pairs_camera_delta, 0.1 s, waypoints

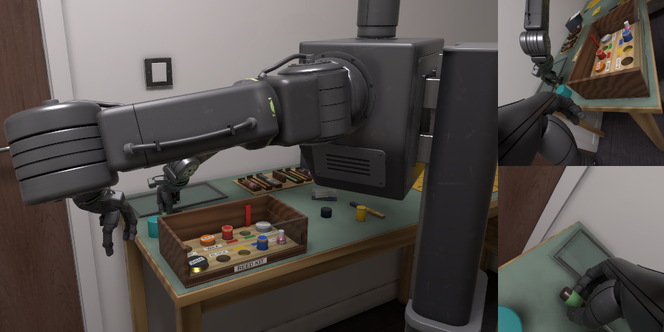R -225 131 1189, 1 95 31, -51 -26 82, 16, tips 13 26 104, 20 55 105, 5 54 105, -8 34 56, -18 33 50. L -253 150 847, -1 96 27, -28 26 -93, 53, tips 13 -6 104, 20 -72 105, 6 -72 105, -8 -33 56, -18 -33 49. Base. Camera 500, 0 -95 -31

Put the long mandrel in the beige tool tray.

R: position x=+1 y=+1 z=+0 rotation rx=+0.1 ry=-0.3 rz=-0.1 grip=-2 thumb thumb_x=+0 thumb_y=-1 thumb_z=+0 index index_x=+0 index_y=+1 index_z=+0 middle middle_x=+0 middle_y=-4 middle_z=+0 ring ring_x=+0 ring_y=+0 ring_z=+0 little little_x=+0 little_y=+0 little_z=+0 | L: position x=+0 y=+0 z=+0 grip=-1 thumb thumb_x=+0 thumb_y=+0 thumb_z=+0 index index_x=+0 index_y=+0 index_z=+0 middle middle_x=+0 middle_y=-1 middle_z=+0 ring ring_x=+0 ring_y=+0 ring_z=+0 little little_x=+0 little_y=+0 little_z=-1 | base forward=+0 left=+1 turn_left=+0.0
